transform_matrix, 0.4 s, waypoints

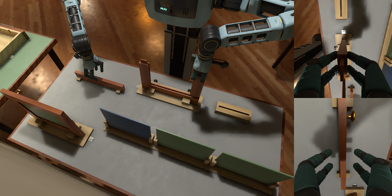R 393 -349 98, 0 0 -100, -100 0 0, 48, tips 19 -32 131, 19 32 131, -19 32 131, -19 -32 131. L 332 193 233, -2 0 -100, 100 -2 -2, 12, tips 18 13 130, 19 -15 131, -19 -14 130, -19 14 130. Base. Camera 875 212 910, -46 -25 -85, -38 92 -6
right matrix: 0.004 -1.000 0.002 0.393 -1.000 -0.004 -0.001 -0.349 0.001 -0.002 -1.000 0.098; gripper: 0.048; thumb: 0.019 -0.032 0.131; index: 0.019 0.032 0.131; middle: -0.019 0.032 0.131; ring: -0.019 -0.032 0.131
left matrix: 0.022 0.999 -0.024 0.332 1.000 -0.022 0.005 0.193 0.004 -0.024 -1.000 0.233; gripper: 0.012; thumb: 0.018 0.013 0.130; index: 0.019 -0.015 0.131; middle: -0.019 -0.014 0.130; ring: -0.019 0.014 0.130
base: 0.000 0.000 0.000

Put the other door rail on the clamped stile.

right matrix: 0.004 -1.000 0.002 0.393 -1.000 -0.004 -0.001 -0.349 0.001 -0.002 -1.000 0.099; gripper: 0.047; index: 0.019 0.032 0.132; middle: -0.019 0.032 0.132; ring: -0.019 -0.032 0.132
left matrix: 0.022 0.999 -0.024 0.331 1.000 -0.021 0.005 0.195 0.004 -0.024 -1.000 0.221; gripper: 0.000; thumb: 0.019 -0.019 0.109; index: 0.019 0.031 0.094; middle: -0.019 0.030 0.094; ring: -0.019 -0.029 0.096
